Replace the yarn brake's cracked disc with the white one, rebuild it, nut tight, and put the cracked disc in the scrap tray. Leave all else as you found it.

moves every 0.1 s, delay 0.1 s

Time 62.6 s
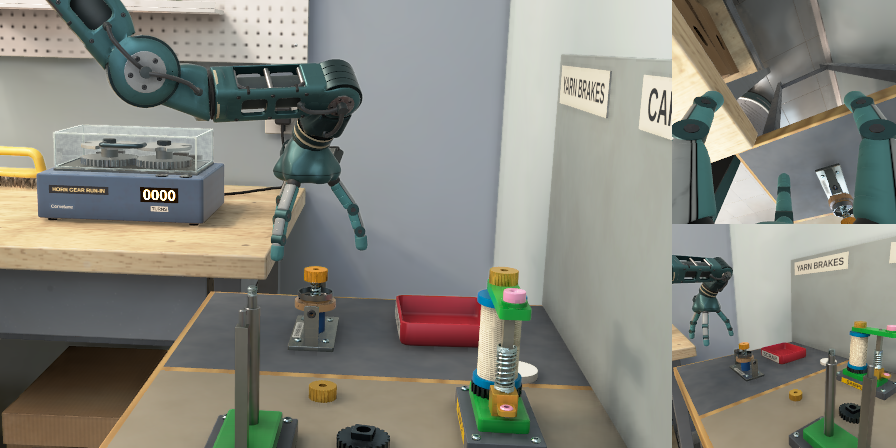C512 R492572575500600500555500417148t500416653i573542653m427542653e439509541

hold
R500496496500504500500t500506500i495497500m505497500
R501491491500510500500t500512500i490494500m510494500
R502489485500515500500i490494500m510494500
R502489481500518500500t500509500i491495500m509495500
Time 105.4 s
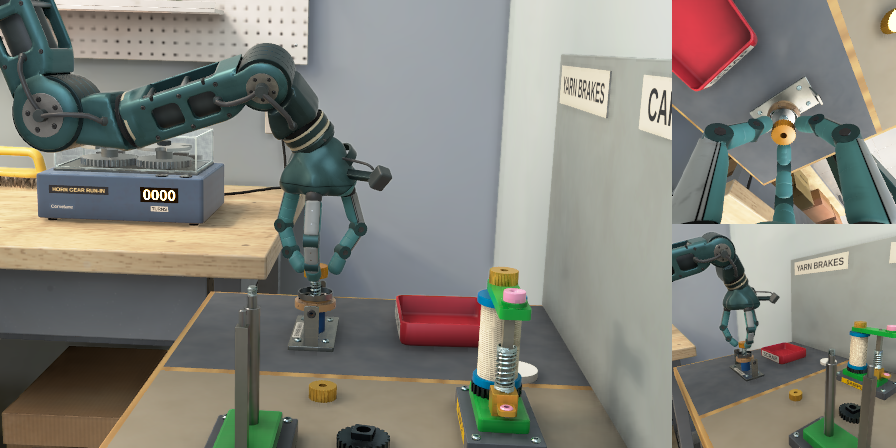C512 R497567518500600500403499474029t500477653i519511653m480512652e416522522

R500500500500507500500t500501500i499499500m501500500
R499500500500479500500t500505497i492496496m507496497
R499500500500457501500t500509495i487493493m512493494
R500500500500445500500t500510495
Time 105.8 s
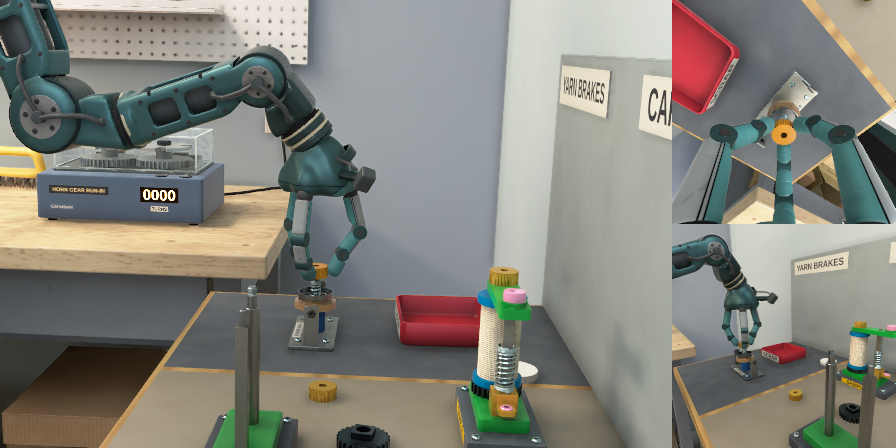C512 R497567518500600500404500471026t500478653i518510653m481511652e417522521

R500498500500443500500t500511496i488493494
R500498500501443500500t500511496i486492493m513493494
R500498500501443500500t500513495i485491492m514492493
R500497500501443500500t500513494i484491491m515491492
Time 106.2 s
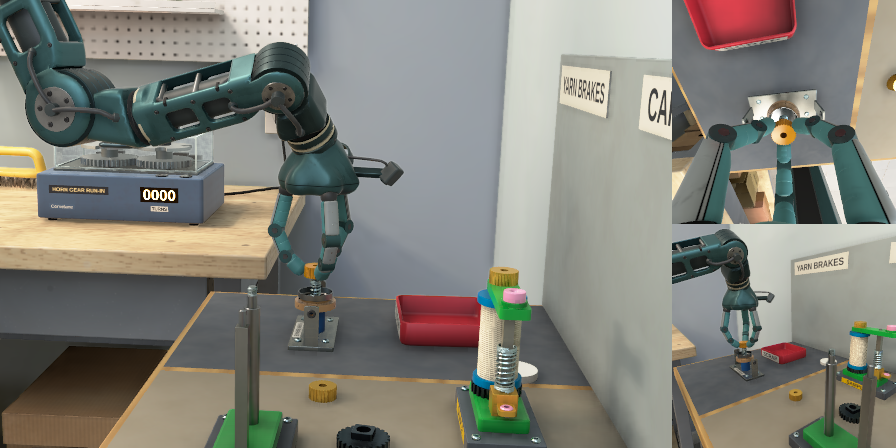C512 R498567518500600500454500411024t500479652i517510652m482510652e427517517

R500497500500447500500
R500497500500465500500
hold
hold
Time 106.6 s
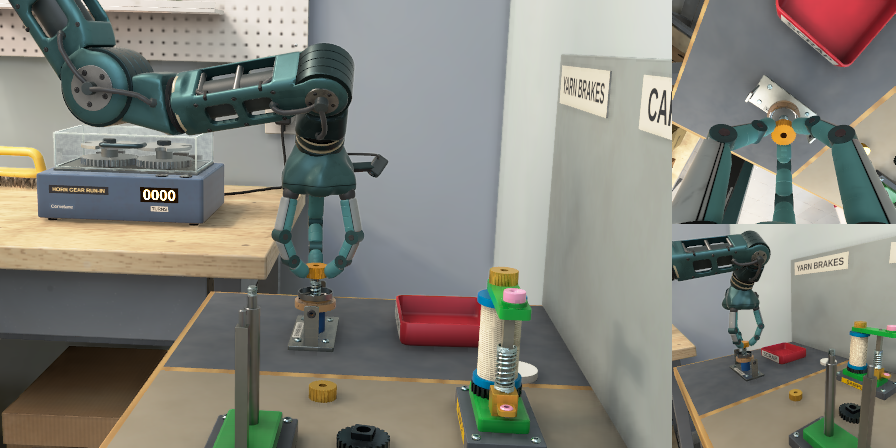C512 R498567518500600500513500401024t500480652i517510652m482510652e435513515

R499497500500500500500
hold
Rt500510496i488493494m512493494
Rt500503498i496497498m504498498
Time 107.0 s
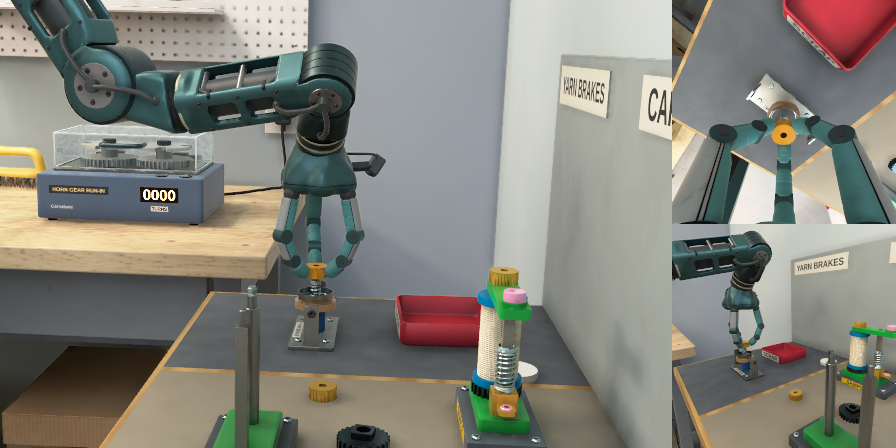C512 R498567518500600500514500401024t500480652i517510652m482510652e435512515

R499497500500499500500t500499500i501500500m499500500
Rt500499500i501501500m499501500
R500498500500501500500t500499500i501501500m498501500
R500500500500517500500t500498500i502501500m498501500
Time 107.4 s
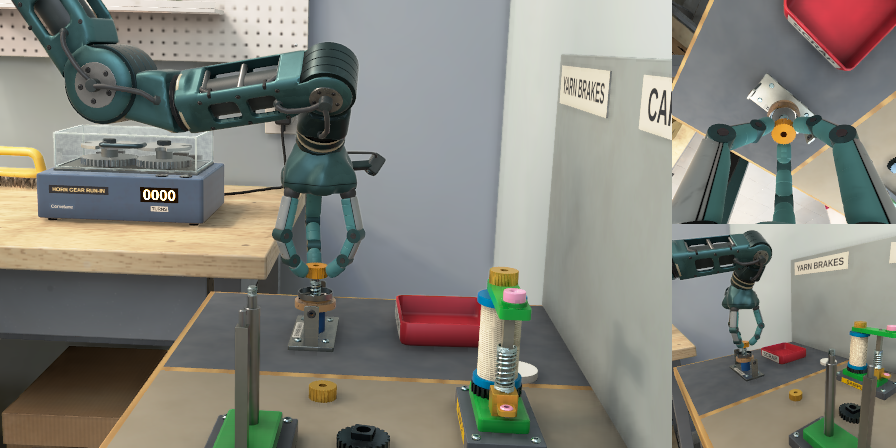C512 R498566518500600500514500401028t500478653i519511653m481511652e436512515

R500501500500535500500t500497500i502501500m498501500
R499501500500544500500
R499501500500546500500i502501500
R499501500500546500500
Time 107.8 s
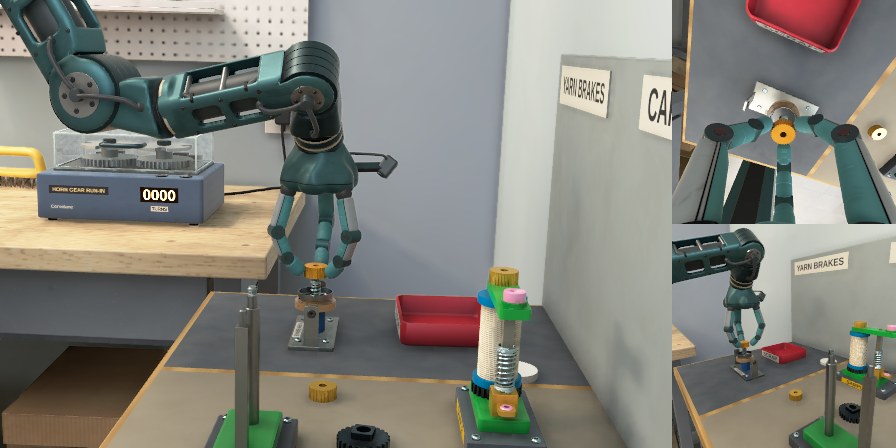C512 R498566518500600500468500405033t500475653i521512653m479512652e427517517

R499501501500546500500m499501500
R499501501499546500500
R500501500499546500500t500504500i497498500m502499500
R500501501500546499500t500506500i495497500m504498500
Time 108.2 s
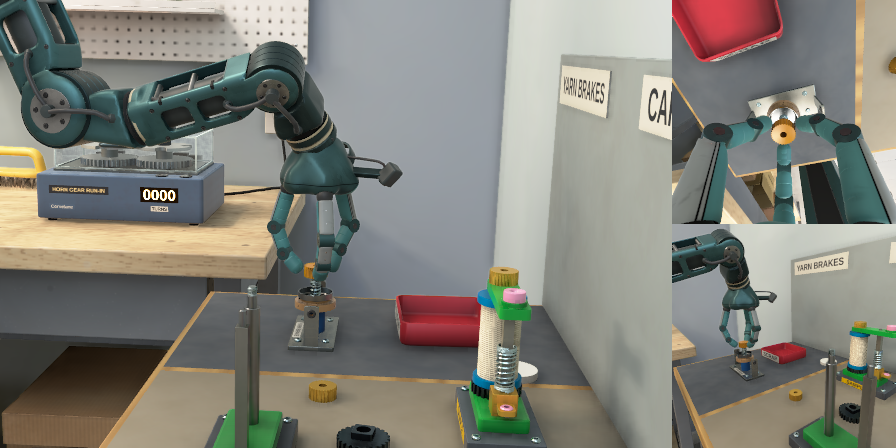C512 R497567518499600500416499445035t500474653i522513653m478513652e418521520

R500501501500543499500
R500500501500527500500t500506500i495497500m504497500
R500500500500507500500t500502499i497499499m502499499
R499500500500479500500t500507497i491495496m508496497
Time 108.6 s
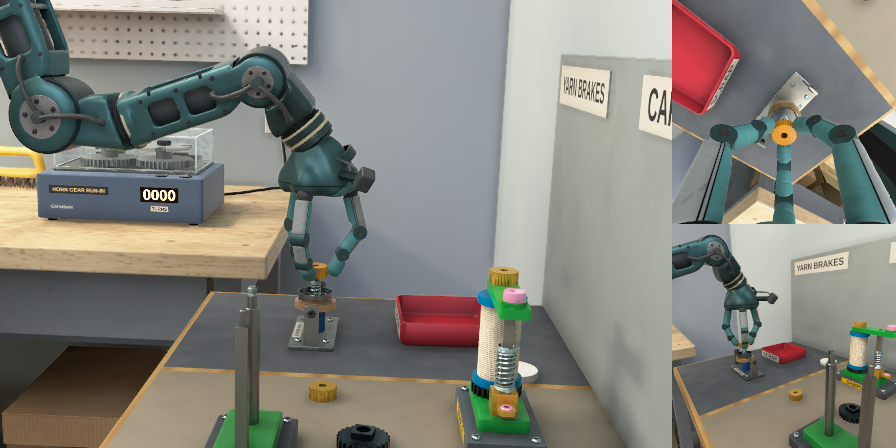C512 R498567518500600500401500490027t500479654i519511654m481511653e416523523

R499500500500457500500t500511494i485491491m514492492
R499499500500446500500t500515493i482490490m517491491
R499499500500443500500
R500498500500443500500
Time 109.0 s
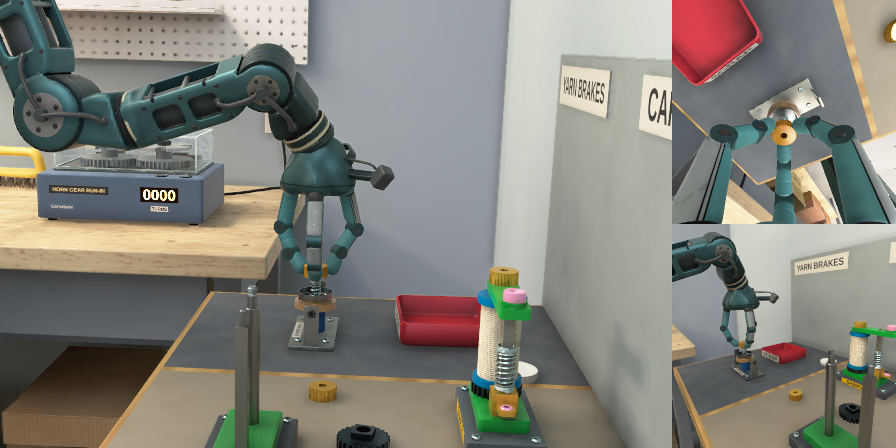C512 R498567518500600499423500437024t500480653i517510653m482510652e421520519

R500498500500443501500
R500497499501443501500
R500497499501446500500
R500497500501465500500
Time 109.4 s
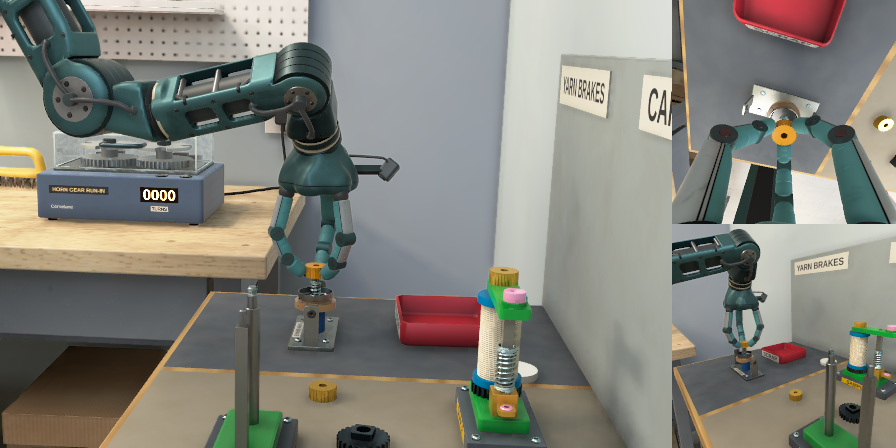C512 R498567518500600500492500400024t500480653i517510653m482510652e433514515

R499497500500486500500
hold
hold
R500497499500500500500t500510495i487492493m512493494
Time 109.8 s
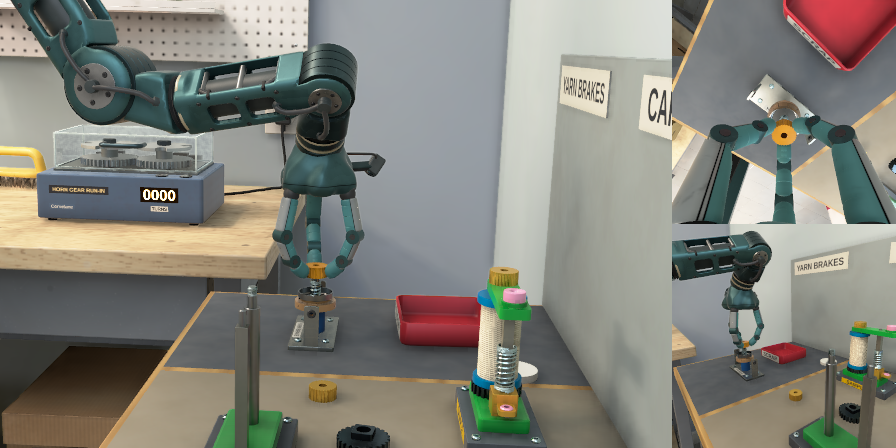C512 R498567518500600500514500401024t500480652i518510653m482510652e435512515

R500497499500499500500t500503498i495497498m504498498
Rt500499500i501500500m499500500
R499497500500502500500t500499500i501501500
R499498500500517500500t500499500i502501500m499501500
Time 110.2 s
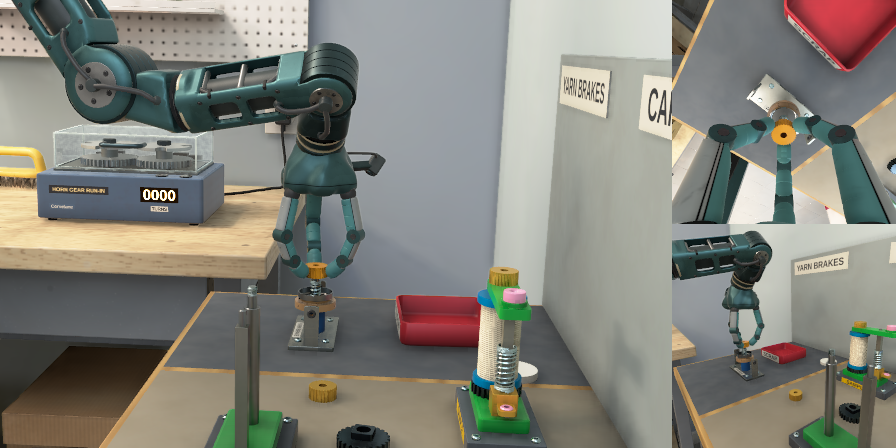C512 R498566518500600500513500401028t500478653i519511653m480511652e435512515

R499500500500534500500t500498500i502501500m498501500
R499501500500544500500t500497500i503502500m497502500
R500501500500546500500t500497500m498501500
R500501500500547500500
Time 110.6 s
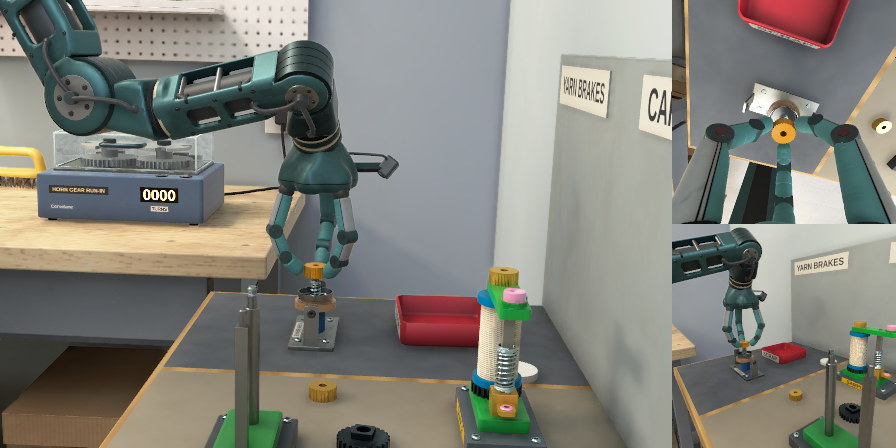C512 R498566518500600500460500408034t500475653i521512653m478513652e427517517

R500501501500547500500
R499501501499546500500
R499501501499546500500t500504499i496498499m502499500
R499501501500546500500t500506499i495497499m504498500
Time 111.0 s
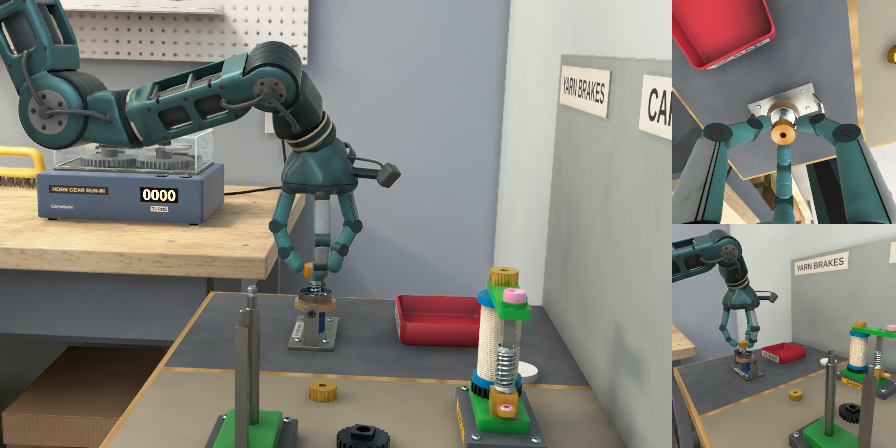C512 R497567518499600500412499452034t500474653i522513653m478513652e418522521

R500501500500543499500
R500501500500527499500t500505500i496497500m504498500
R500500500500506500500t500501500i499500500m501500500
R500500500500479501500t500505498i494496497m507496497
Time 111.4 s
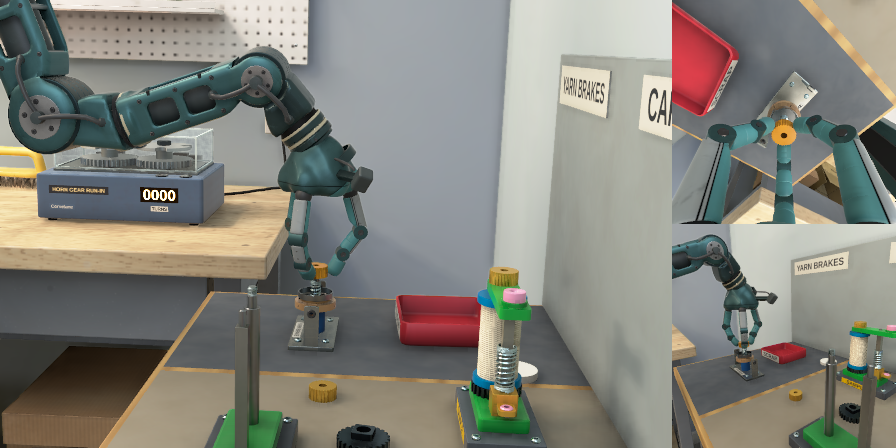C512 R498567518500600500401500489027t500478653i519511653m481511653e416523523

R500500500500457501500t500509495i487493493m513493493
R500500500500445500500t500513494i483490491m517490491
R500499500500443499500
R500498500500443500500i485491492m515491492
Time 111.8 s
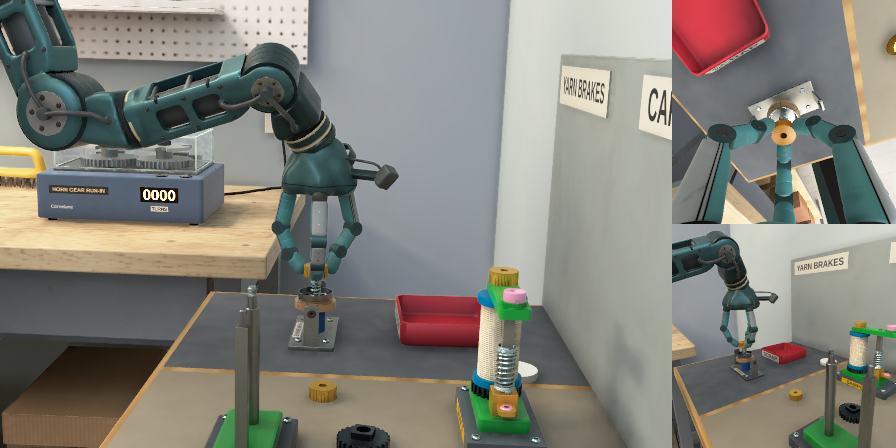C512 R497567518500600499430499429024t500479652i517510652m482510652e421520519

R500498500501443500500
R500497500501443500500
R500497500501447500500
R500497500500466500500
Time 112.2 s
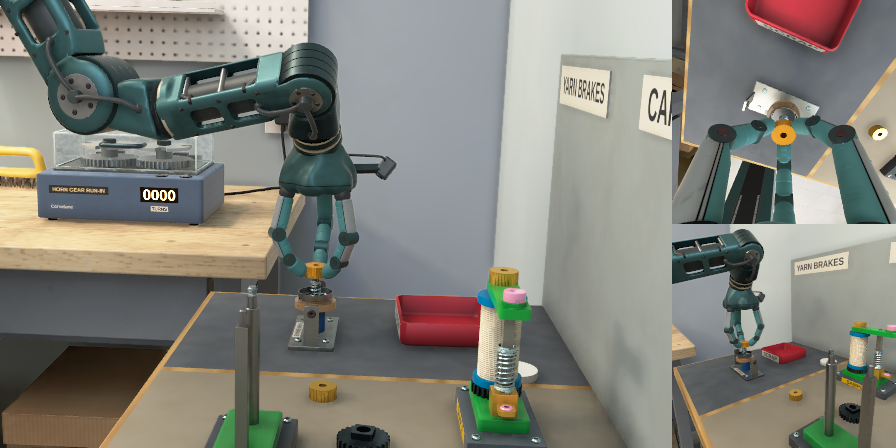C512 R498567518500600500501500400024t500479652i517510652m482510652e433514515

R500497500500486500500
hold
hold
R500497500500500500500t500509496i488493494m511493494
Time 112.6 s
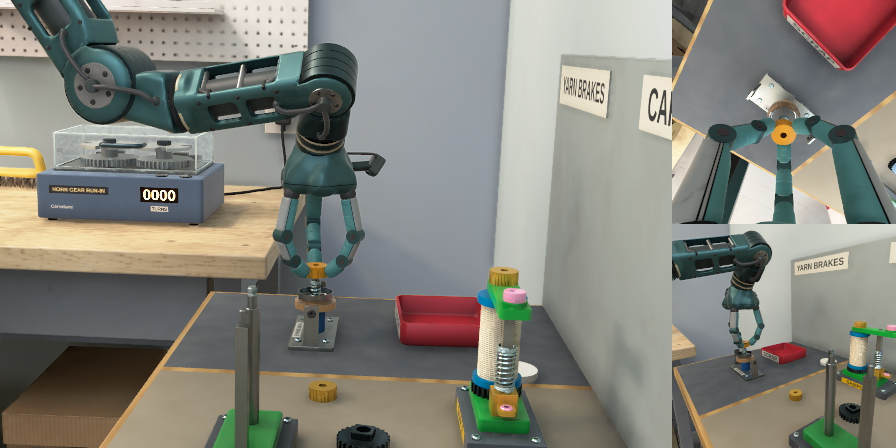C512 R498567518500600500514500401024t500479652i517510652m482510652e435512515

R500497500500499500500t500503498i496498498m504498498
Rt500499500i501500500m499500500
R499497500500502500500t500499500i501501500
R499498500500517500500t500498500i502501500m499501500
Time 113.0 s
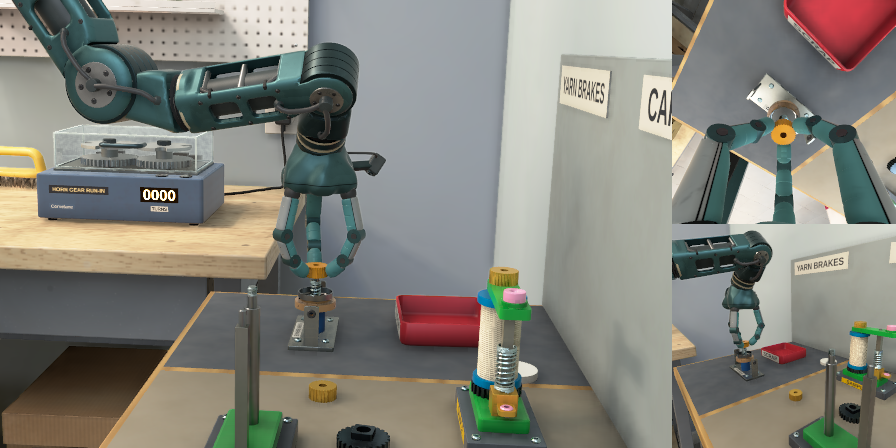C512 R498566518500600500514500401028t500477652i519511652m480511652e436512515

R499500500500534500500t500498500i502501500m499501500
R499501500500544500500t500498500i502501500m498501500
R499502500500546500500
R499502500500547500500i502501500
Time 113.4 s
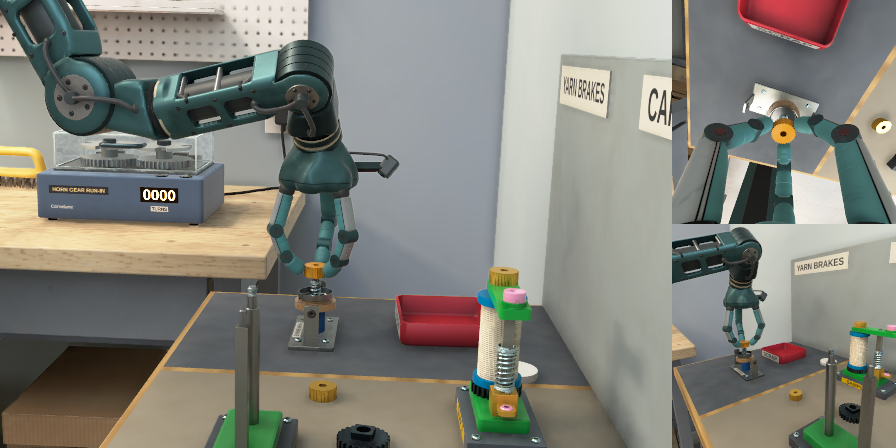C512 R498566518500600500460500408032t500475652i520512652m479512652e427517517

R500501501500546500500t500499500m499501500
R500501501500546500500
R499501501499546500500t500503500i498499500m503499500
R499501501499546500500t500505500i496498500m504497500
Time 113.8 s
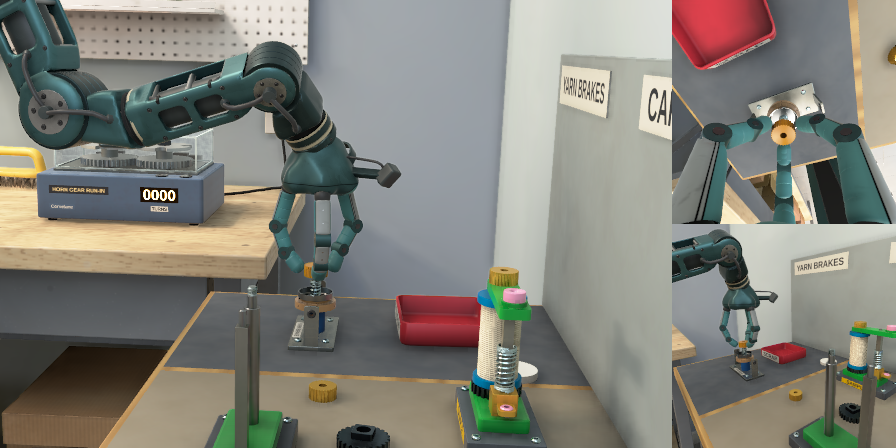C512 R497567518499600500412499452034t500475652i522512652m478513652e418522520

R500500500500543499500
R500500500500527499500t500502500i496498500m504497500
R500500500500507500500t500499500i496498500m500500499
R500500500500479501500t500503499i497498499m504498498
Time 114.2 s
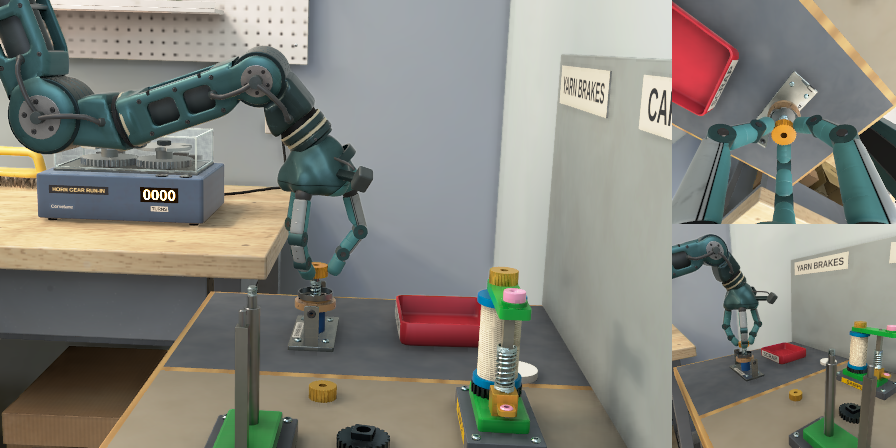C512 R497566518500600500401500489027t500478653i519511653m481511653e416523523

R500500500500457501500t500509496i491495495m510494495
R500500500500445500500t500511496i489493494m513493495
R500499500500443500500t500512495i488493493m513492494
R500498500501443500500t500513495i486492493m514492493
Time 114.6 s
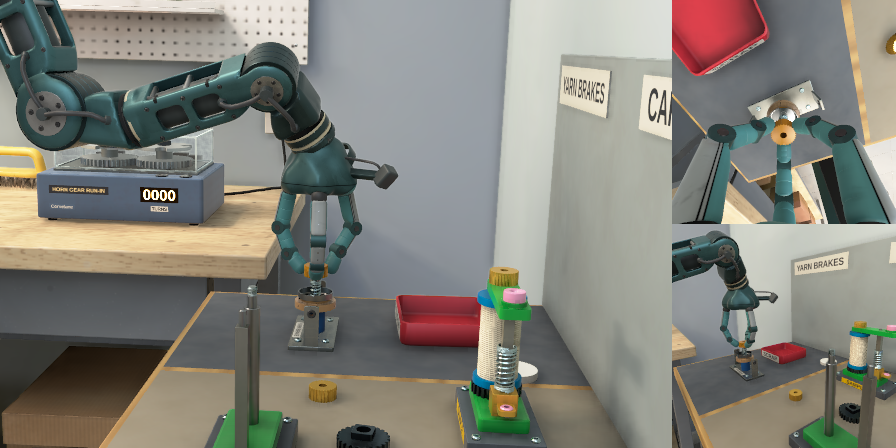C512 R497567518500600499430499429025t500479652i517510652m482510652e421520519

R500498500501443500500t500514494i485491492m515491492
R500498500501443500500m515491492
R500497500500447500500m515491492
R500498500500465500500i485491492m515491492
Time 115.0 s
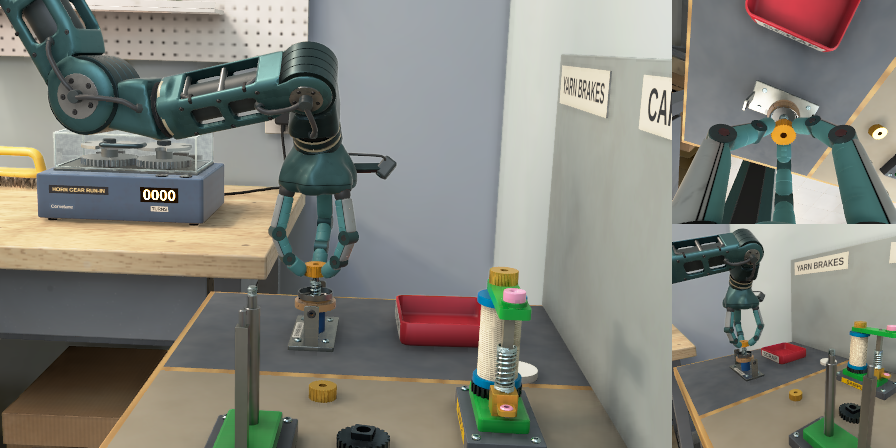C512 R497566518500600500501500400024t500479652i517510652m483510652e433514515

hold
R500500500t500511495i487492493m513492493
Rt500509496i490493495m510493495
R500498500t500511496i489492494m512492494
R499493499500502500500t500512495i487492493m513492493
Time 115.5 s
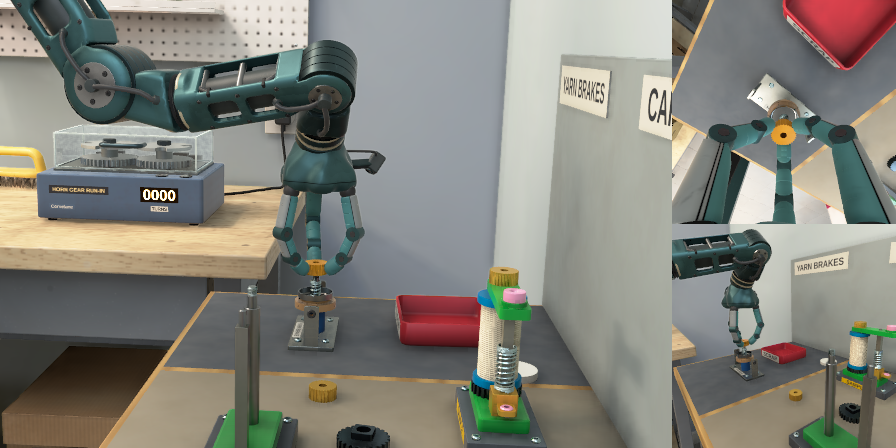C512 R497566518500600500513500401024t500479652i517510652m482510652e435512515

R496488497500505500500i487492493m513492493
R489493492500509500500i487491493m513492493
R482503488500512500500i487491493m513492493
R478514485500515500500i487491493m513491493
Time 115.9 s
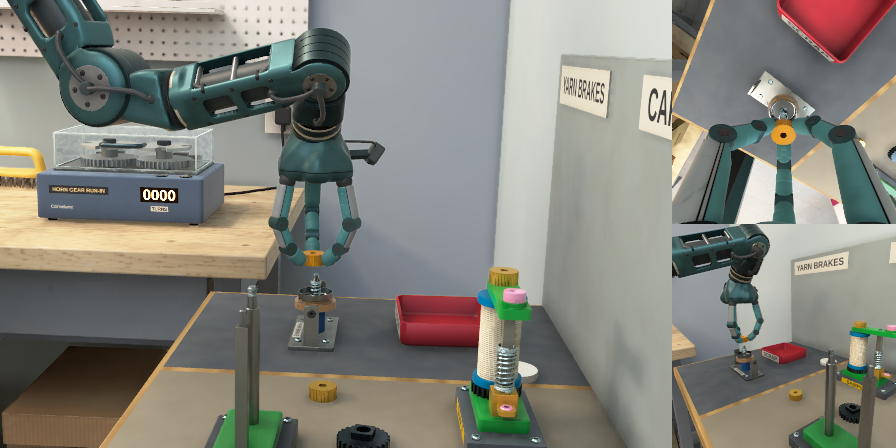C512 R495563516500600500505500400024t500479652i517510652m482510652e431515514

R477521485500517500500
R478525485500518500500i487491493m513491493
R480527486500518500500i487491493m513491493
R482528487500518500500i487491493m513491493
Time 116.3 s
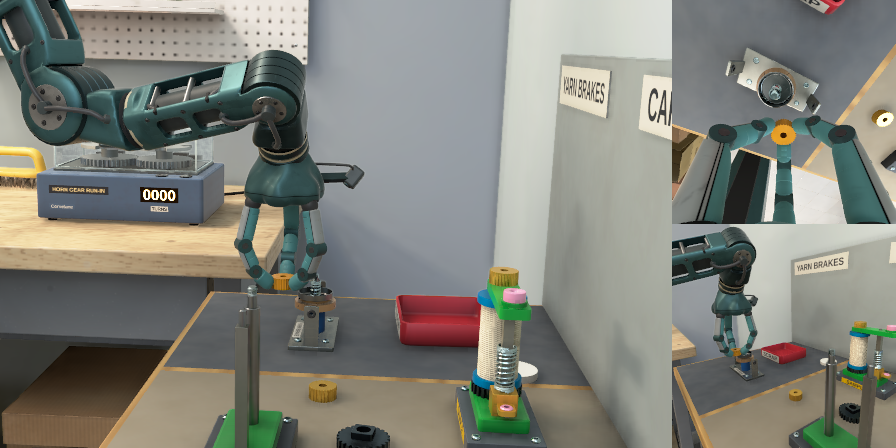C512 R486571510500600500481500402024t500479652i517510652m483510652e419521514

R482529488500518500500i487491493m513491493
R486527491499514500500i488491493m513491493
R490522494499510500500i488491493m513491494
R496515497i488491493m512491494
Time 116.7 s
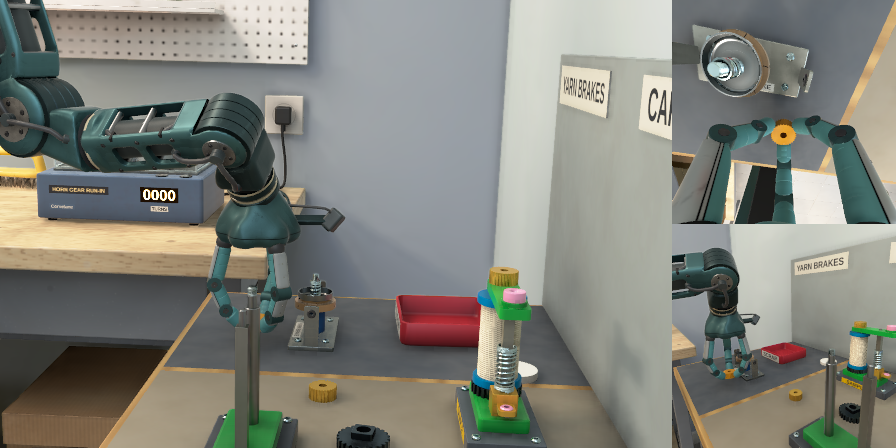C512 R479583505500600500459500409024t500479652i517510652m483510652e411523516

R499510499500502500500i488491493m512491493
Ri488491493m513491493
Ri488491493m513491493
Rt500514494i486490492m515490492
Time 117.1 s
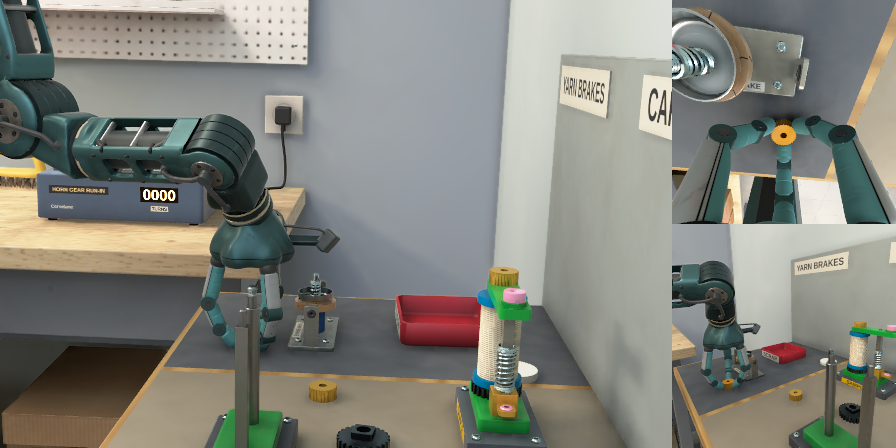C512 R479586505500600500456500410024t500479652i517510652m482510652e411524516

Rt500512495i488491493m512491493
Rt500509496i491493495m509493495
Rt500503499i497498499m503498499
R500501500500501500500t500499500i501500500m499500500
R500501500500502500500t500499500
Rt500498500i501501500m498501500
R500501500500501500500t500497500i502501500m498501500
